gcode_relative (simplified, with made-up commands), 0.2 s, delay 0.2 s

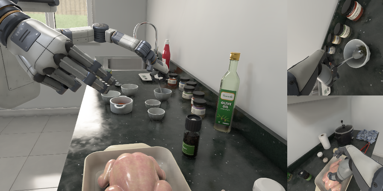R 557 -290 285, 50 56 -66, 74 -68 -1, 59, tips 14 10 124, 24 83 126, 7 83 125, -10 40 66, -21 39 59. L 519 445 70, -23 42 -88, -89 -45 1, 0, tips 17 -38 106, 19 -56 107, 6 -44 67, -10 -42 59, -22 -41 54. Camera 731 -617 388, -25 91 -35, 96 27 3

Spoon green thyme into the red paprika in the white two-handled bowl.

T1 G91 G1 X0.0 Y0.0 Z0.0 A0.0 B0.0 C0.0 S58.2
T2 G91 G1 X2.1 Y-0.2 Z-4.7 A-3.1 B-1.7 C0.1 S0.0
